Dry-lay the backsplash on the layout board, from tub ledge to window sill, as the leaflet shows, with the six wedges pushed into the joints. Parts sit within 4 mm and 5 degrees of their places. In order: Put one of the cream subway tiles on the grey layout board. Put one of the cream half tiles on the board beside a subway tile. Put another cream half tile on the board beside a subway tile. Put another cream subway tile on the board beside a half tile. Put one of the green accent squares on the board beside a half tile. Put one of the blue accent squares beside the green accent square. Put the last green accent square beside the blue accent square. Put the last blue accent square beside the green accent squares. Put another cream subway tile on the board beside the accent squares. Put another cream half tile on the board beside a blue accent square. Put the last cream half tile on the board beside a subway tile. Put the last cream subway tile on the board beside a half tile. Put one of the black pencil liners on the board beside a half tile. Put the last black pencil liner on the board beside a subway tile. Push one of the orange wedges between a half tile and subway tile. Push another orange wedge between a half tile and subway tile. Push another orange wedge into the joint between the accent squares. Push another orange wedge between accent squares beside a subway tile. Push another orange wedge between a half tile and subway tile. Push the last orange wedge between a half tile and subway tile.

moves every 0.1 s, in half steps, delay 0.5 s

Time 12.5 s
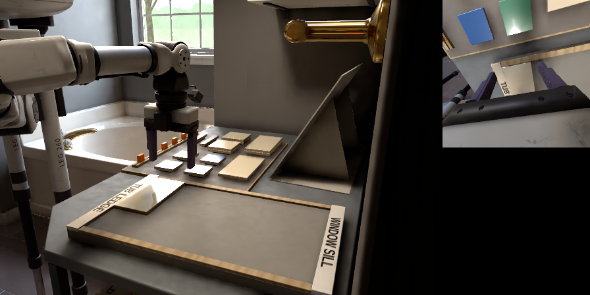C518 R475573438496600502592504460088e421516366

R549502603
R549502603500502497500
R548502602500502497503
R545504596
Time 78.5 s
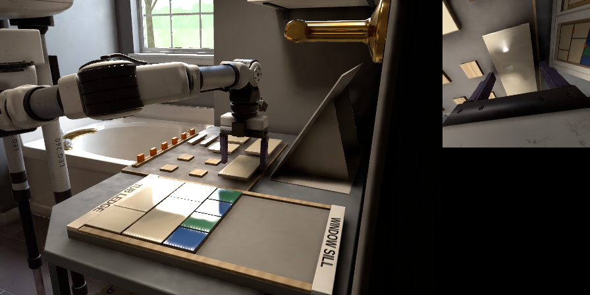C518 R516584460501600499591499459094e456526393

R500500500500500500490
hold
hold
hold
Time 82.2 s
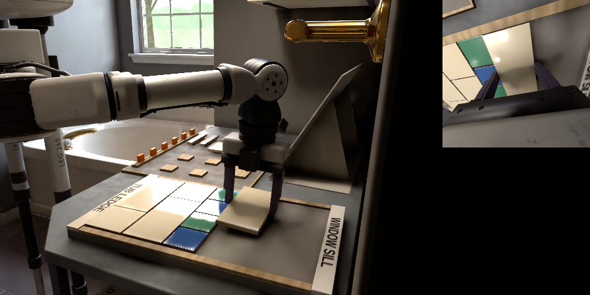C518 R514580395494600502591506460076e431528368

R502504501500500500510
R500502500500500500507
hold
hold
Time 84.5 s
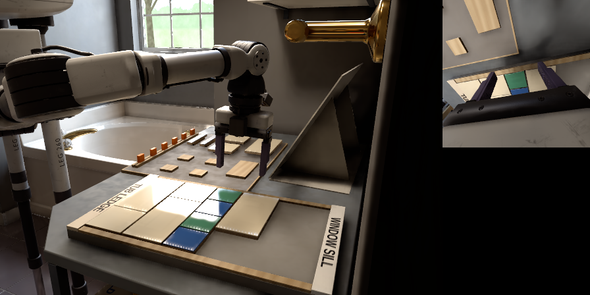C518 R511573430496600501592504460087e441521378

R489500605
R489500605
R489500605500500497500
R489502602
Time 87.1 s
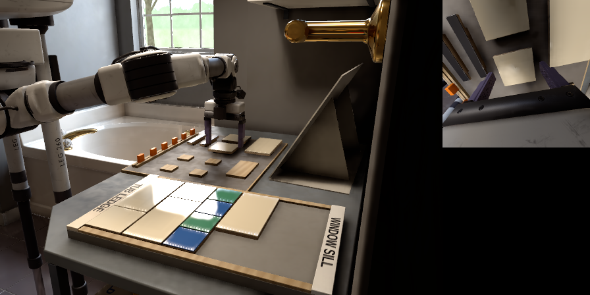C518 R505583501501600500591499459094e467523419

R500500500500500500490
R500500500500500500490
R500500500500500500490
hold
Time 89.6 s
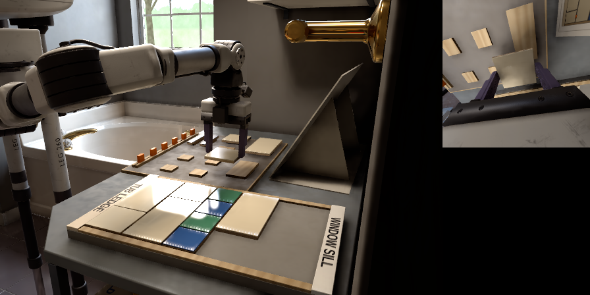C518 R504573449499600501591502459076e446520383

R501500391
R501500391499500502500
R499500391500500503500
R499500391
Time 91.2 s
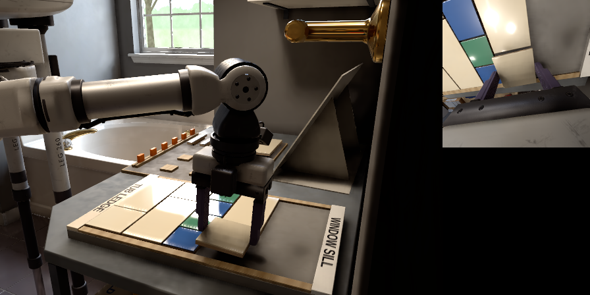C518 R503579368495600502592506461076e417528360

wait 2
R500500500
R499504502
R500508503
R502510501
R500510500
R500510500
R500508500
R500506500
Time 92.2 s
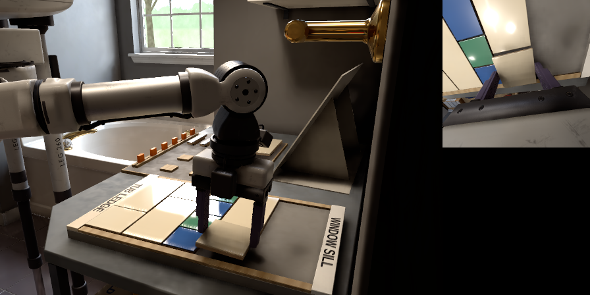C518 R503580368495600502592506461076e417529360

R499504502500500500510
R499502502500500500507
hold
hold
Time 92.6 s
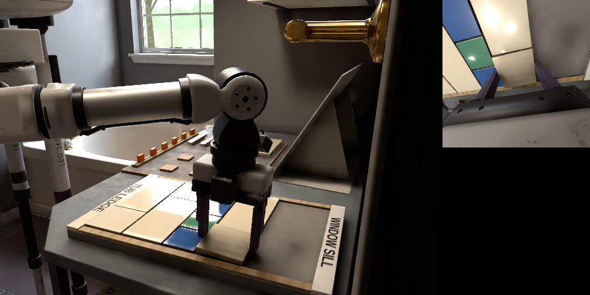C518 R503582368495600502592506461076e417530360

hold
hold
hold
hold
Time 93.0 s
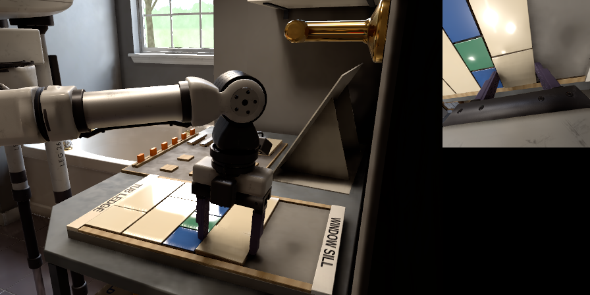C518 R503583369495600502592505461076e416530359

R501486498
R500470503500500500503
R502456526
R502456553
R505468579
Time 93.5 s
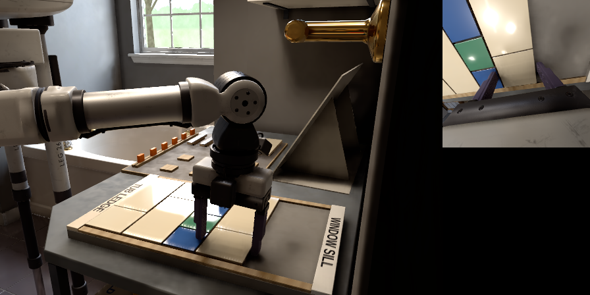C518 R503583369495600502592506461083e416530360

R507486598500502500504
R506496605498502499500
R507500608
R507500608
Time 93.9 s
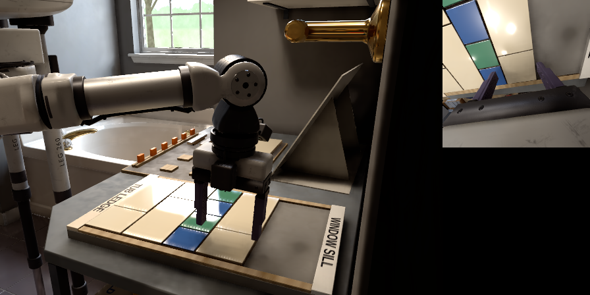C518 R503576372495600502592506461083e417528360

R507500608501500498500
R507500608e546504528
R509500609e550504533
R509500609501500498503
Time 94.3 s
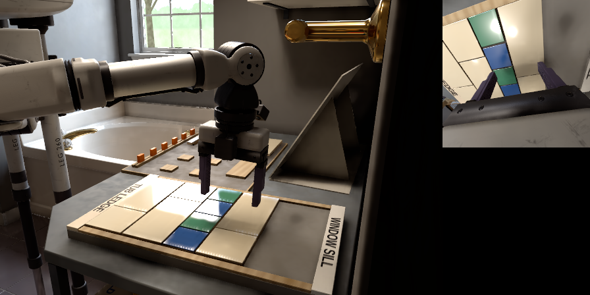C518 R505573393495600501591505460087e422524363

R507500608
R507500608
R507500608498500499500
R507500608
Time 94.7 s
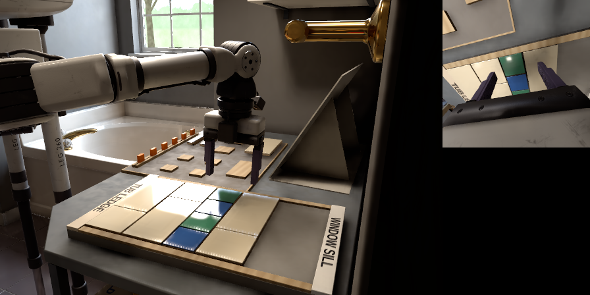C518 R507573416496600501592504460087e431523369

R507500608
R507500608501500498500
R507500608
R509500609
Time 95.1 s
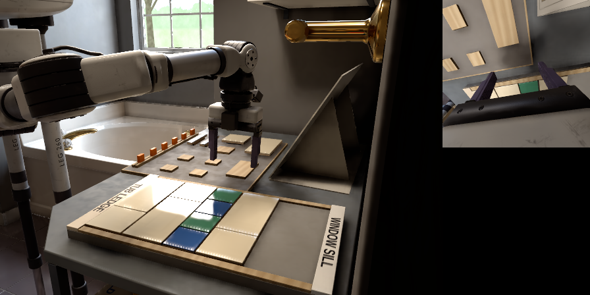C518 R509573439497600501592503460090e442522378

R509500609500502497503
R507502608
R507500608
R507500608
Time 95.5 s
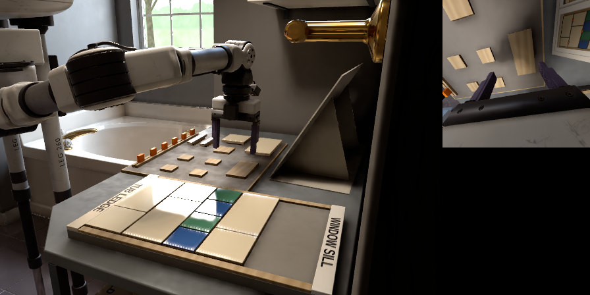C518 R511573463498600500591502460090e453521391

R508502606
R510502607
R508504606500500497500
R506510599
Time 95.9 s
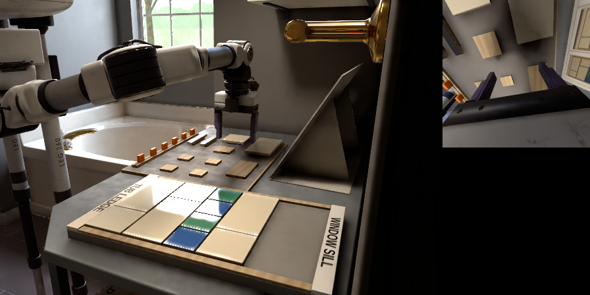C518 R512573486499600500591501459091e462520409

R505516587
R506522558
R504524530
R501516508
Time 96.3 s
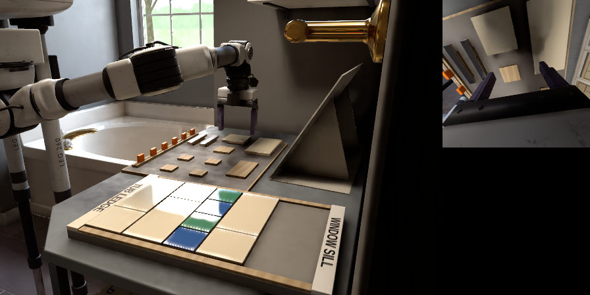C518 R515573509499600500591501459093e468521429

hold
hold
hold
hold
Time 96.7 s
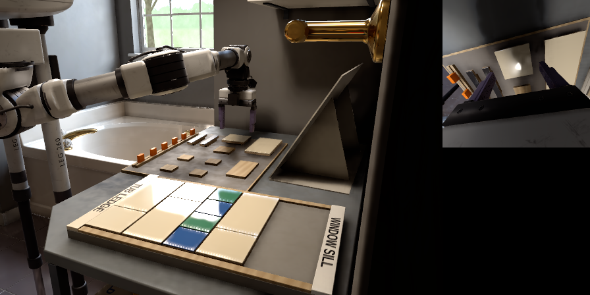C518 R516578525500600500591500459093e470524448

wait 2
R500510500
R500518500
R500522500
R500522500500500500488
R500516500
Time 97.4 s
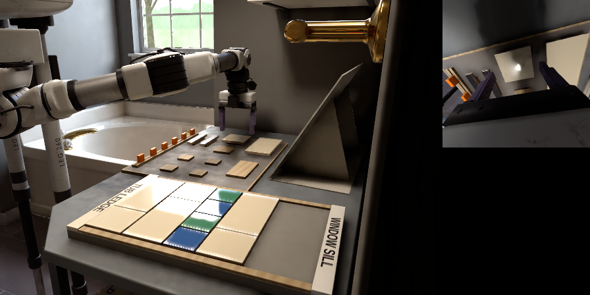C518 R516578525501600500591499459093e470525448

R500510500
hold
hold
R500500500500500500460
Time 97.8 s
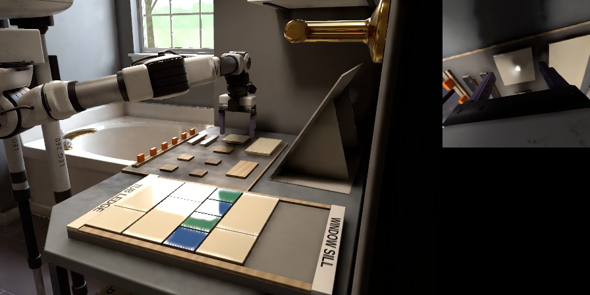C518 R516582525501600500591499459093e470526447

R500500500500500500460
R500500500500500500490
R500500500500500500490
R500500500500500500490
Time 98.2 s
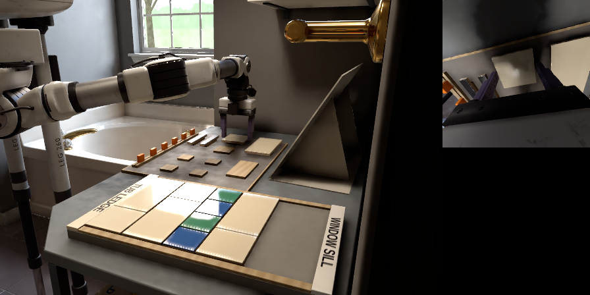C518 R516584525501600500591499459081e471527447

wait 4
R500486500
R500470497
R499452480
R502446455
R502462425
R499484404
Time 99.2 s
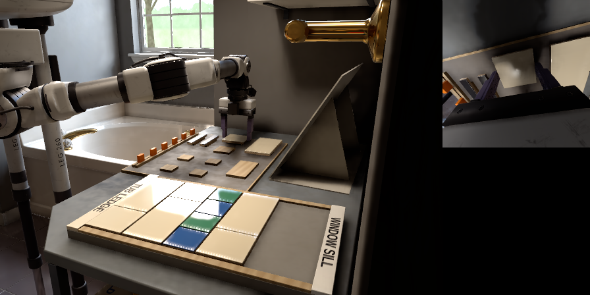C518 R516584525501600500591499459076e471527447

R500498392500500503500
R501500391
R501500391500500503500
R500500392
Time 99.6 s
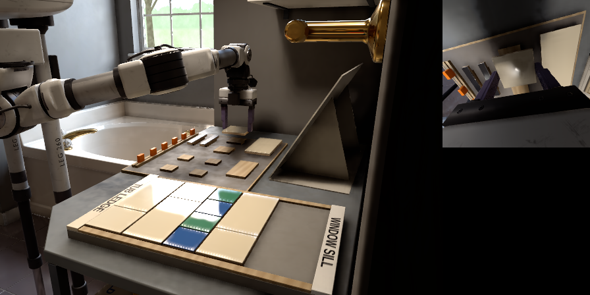C518 R516574519501600500591499459076e470523443

R500502392500498503500
R500502392
R500502390
R500502390500500503500
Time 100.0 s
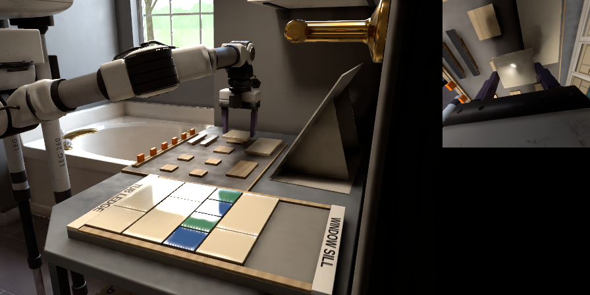C518 R516574496500600500591500459076e467521423

R500502392
R502500394
R507500393499500502500
R515502393
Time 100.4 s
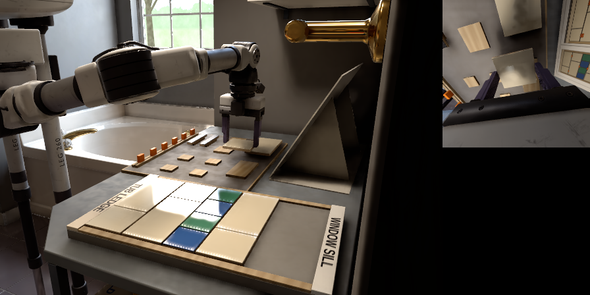C518 R515574473499600501592502460076e461521404

R526504394500500503500
R536504398
R543502401
R547502403499500502500
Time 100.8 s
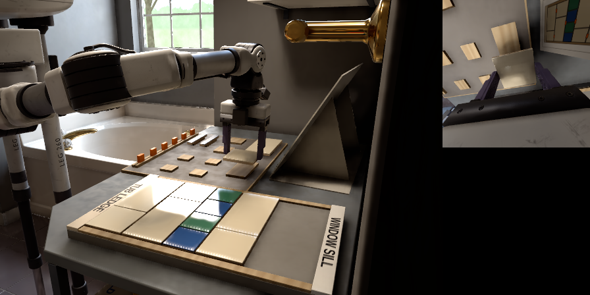C518 R515574449497600501592503460076e452522389

R549504403
R550506405
R548508411500500500500
R543510422
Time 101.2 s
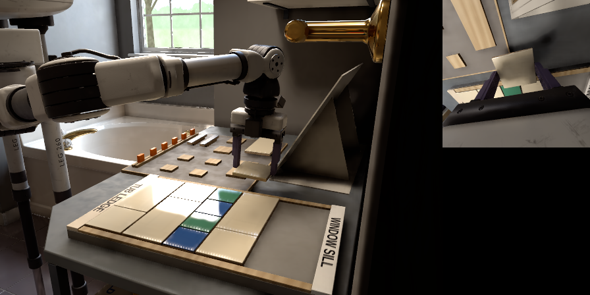C518 R521575427496600502592505460076e446524382

R531514446500500500500
R518516471
R508510489
R502504497
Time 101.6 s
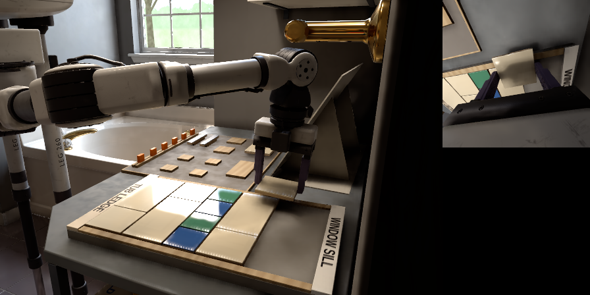C518 R531576406495600502591506460076e447526382

hold
hold
hold
hold
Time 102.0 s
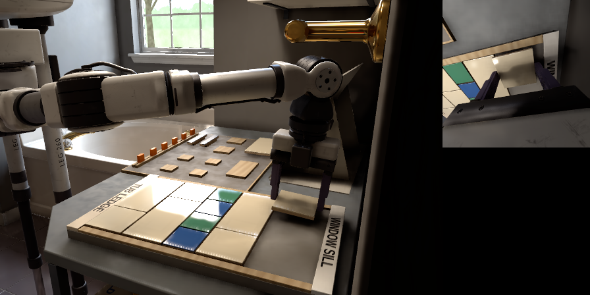C518 R536579396494600502591506460076e450529385

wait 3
R499502502
R499506502
R500510500
R500512500
R500510500
R499508502
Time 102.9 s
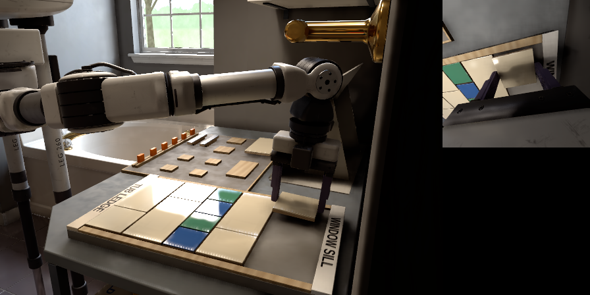C518 R536579396494600502591506460076e450529385

R499506502
R499506502500500500510
R500502500500500500507
hold
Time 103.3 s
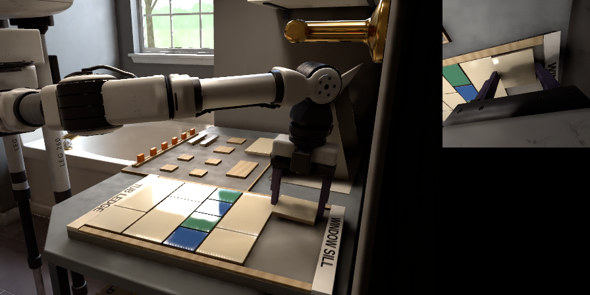C518 R536581396494600502591506460076e450530385

hold
hold
hold
hold
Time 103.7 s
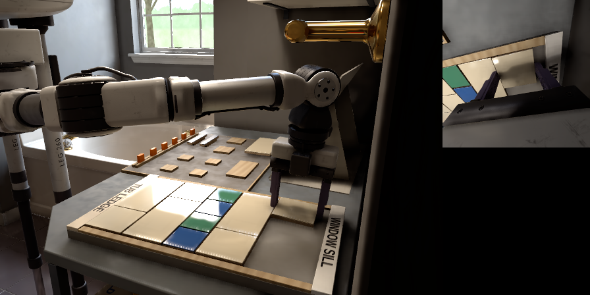C518 R536582396495600501591505460076e450530384

hold
R500486500
R498472506500500500503
R482464532
R466468562498500499504
R454478582
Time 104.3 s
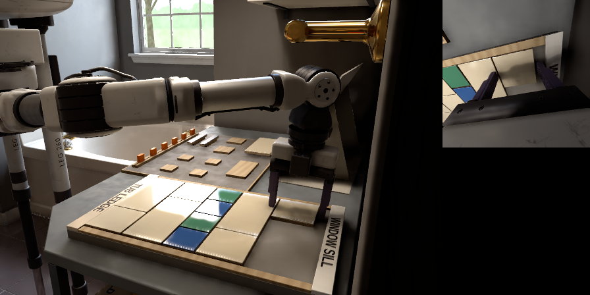C518 R536582396494600502591506460083e450530384

R447490592
R445496596501500498500
R447496599
R450496602501502498500
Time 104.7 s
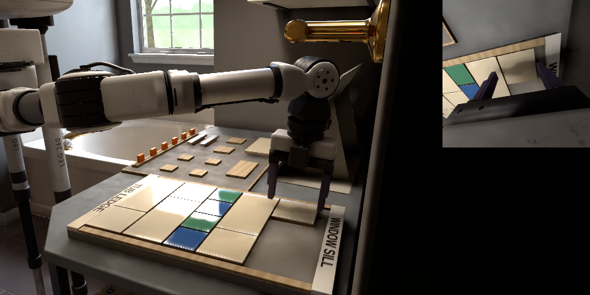C518 R535578399494600502591506460083e450528384

R458496605500502500503
R475498608498500499500
R495498611
R513498610501500498500
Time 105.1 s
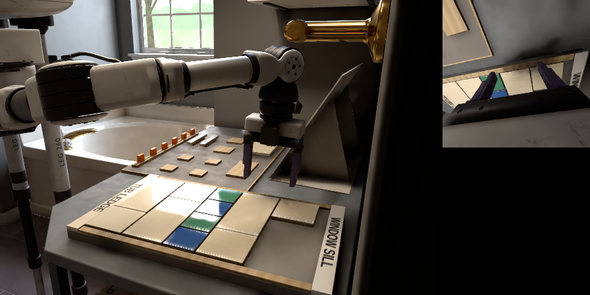C518 R525575418496600501592504460087e445524380

R527498607
R533498606
R534498608500500497503
R537500607
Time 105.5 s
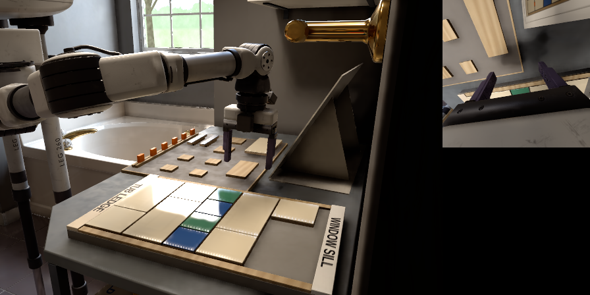C518 R517574440497600500591503459090e448522384

R537498607500500497504
R536500604
R535502603500500497500
R534508598
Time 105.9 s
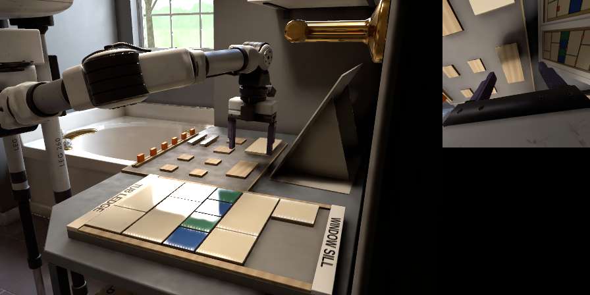C518 R521574463498600501591502459090e459522400

R529516587500500497500
R521522557
R512524528
R506516509
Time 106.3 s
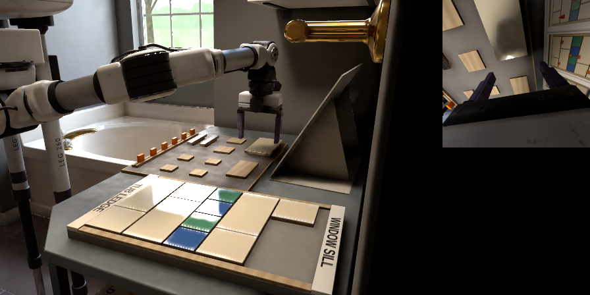C518 R529573486499600500591501459094e467522422

R500508503
R501502498
hold
hold
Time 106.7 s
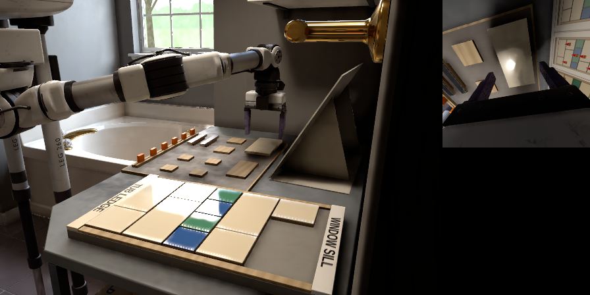C518 R536577504500600500591500459094e471526443

hold
hold
R500508500
R500518500
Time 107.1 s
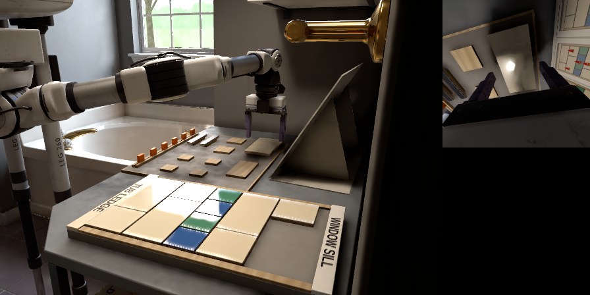C518 R536578505501600500591499459094e471527443

R500524500
R500522500500500500487
R500516500
R500508500
hold
R500500500500500500460
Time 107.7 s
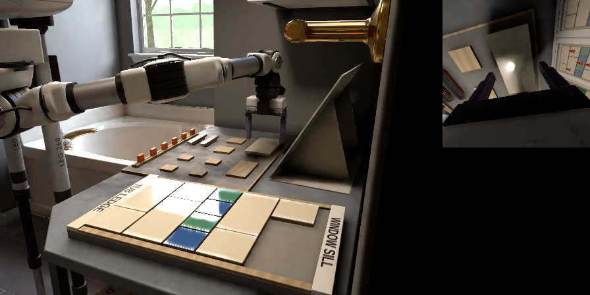C518 R536580505501600500591499459094e471528443

R500500500500500500460
R500500500500500500490
R500500500500500500490
R500500500500500500490
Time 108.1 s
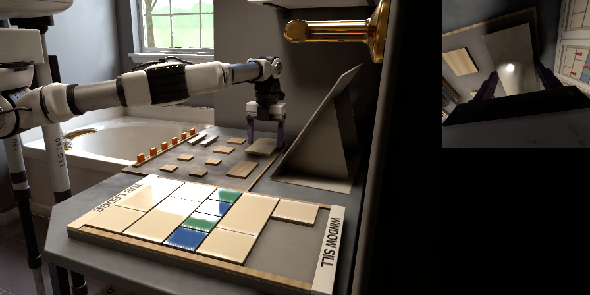C518 R536584505501600500591499459081e471529442

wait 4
R500486500
R498468496
R493450475
R486446451
R477462422
R468484404500500503500
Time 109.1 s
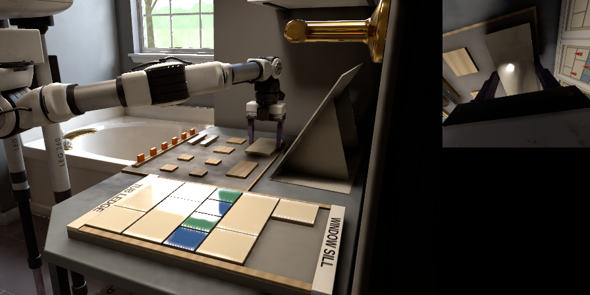C518 R536584505501600500591499459076e471529442

R466498392
R465500390500500503500
R464500391
R464500391500500503500
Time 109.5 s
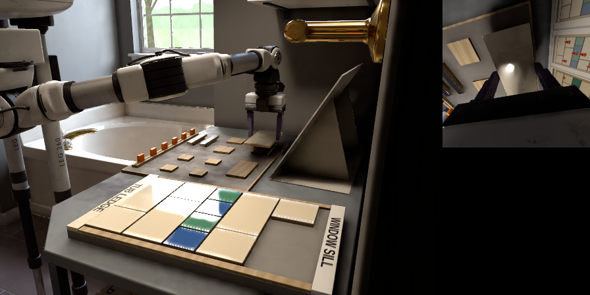C518 R535575500501600500591499459076e470525437

R464502391e454506406
R464502391500500503500
R465502390
R467500391
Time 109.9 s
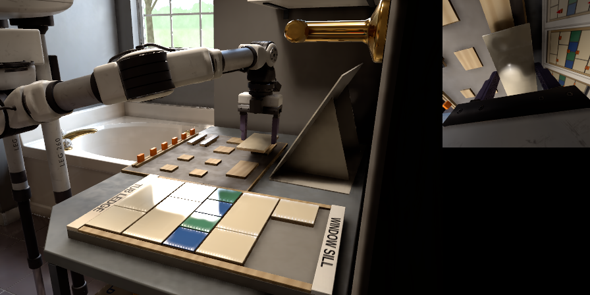C518 R527574478500600500591500459076e465522414

R475500389500498503500
R485502389
R498502388500500503500
R508502388
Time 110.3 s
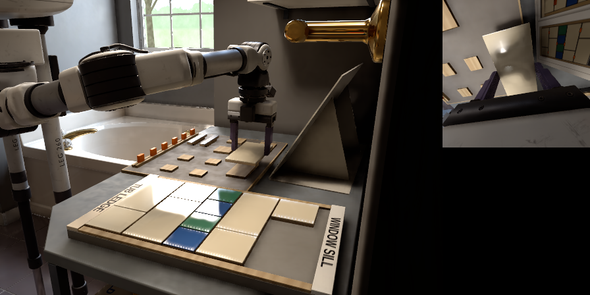C518 R519574455499600500591501459076e455522393

R518502388
R523502389499500502500
R524502390500500503500
R526502391
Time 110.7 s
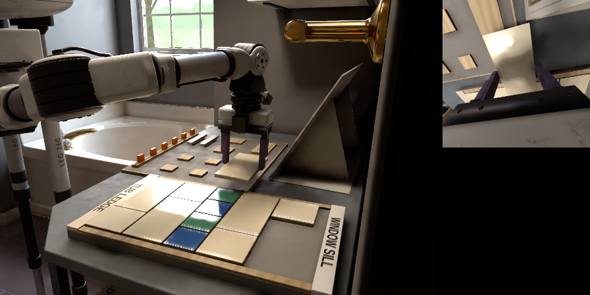C518 R514575432497600501592503460076e443523378

R526502391
R524502390499500502500
R524506397
R522512410
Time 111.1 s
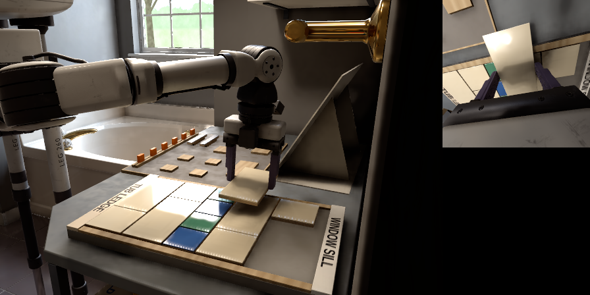C518 R517575407496600501591504460076e436525372

R515516437
R508514464
R505510486
R502504497500500500500
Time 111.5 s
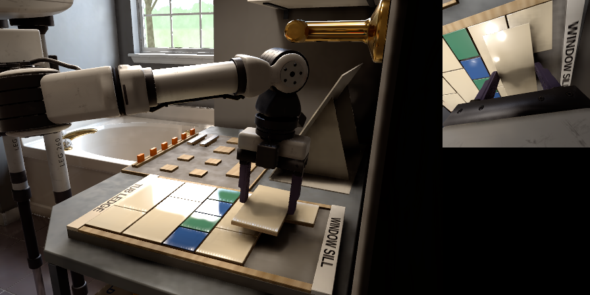C518 R521575384495600502591506460076e436527371

hold
R500500500
hold
hold
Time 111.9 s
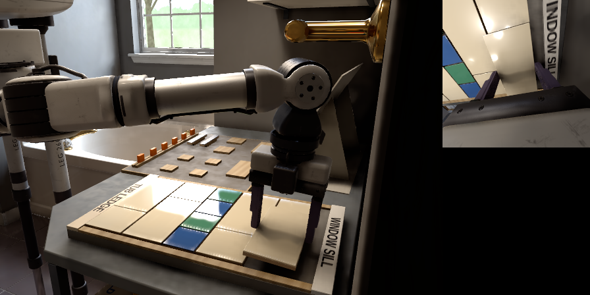C518 R524578369494600501591506460076e438529373

hold
R500500503
R502504504
R502508504
R502510501
R500508500
R499508502
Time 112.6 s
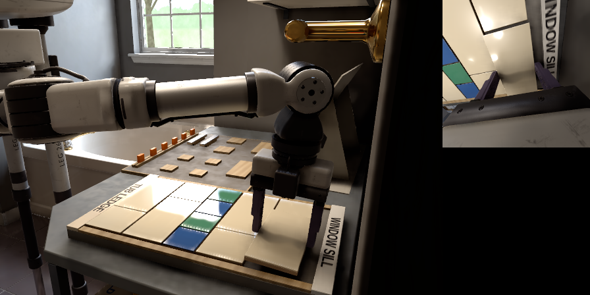C518 R525579369494600501591506460076e438529373

R499506502
R499504502
R498502499500500500510
R498502499500500500507
